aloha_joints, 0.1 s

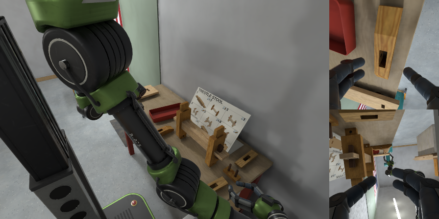R joints 55 24 49 73 -100 150, 437 -416 210, -3 96 -29, -100 -2 2, 27, tips 0 -22 145, 12 22 147, -12 22 147. L joints 21 -6 95 -26 -106 -18, 383 417 94, 25 33 -91, -97 5 -25, 67, tips 0 43 146, 12 -41 146, -12 -42 146. Torso joints 797. Base. Camera 26 -574 833, 43 70 -57, 84 -54 -2
[0.363, -0.113, 1.656, -0.454, -1.850, -0.312, 0.53, 0.000, 0.043, 0.146, 0.012, -0.041, 0.146, -0.012, -0.042, 0.146, 0.954, 0.416, 0.860, 1.269, -1.744, 2.614, 0.22, 0.000, -0.022, 0.145, 0.012, 0.022, 0.147, -0.012, 0.022, 0.147, 0.797, 0.000, 0.000, 0.000]

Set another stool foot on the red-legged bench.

[0.368, -0.097, 1.616, -0.454, -1.826, -0.306, 0.50, 0.000, 0.039, 0.146, 0.012, -0.037, 0.146, -0.012, -0.038, 0.146, 0.953, 0.416, 0.860, 1.269, -1.744, 2.614, 0.21, 0.000, -0.022, 0.145, 0.012, 0.022, 0.146, -0.012, 0.022, 0.147, 0.797, 0.000, 0.000, 0.000]
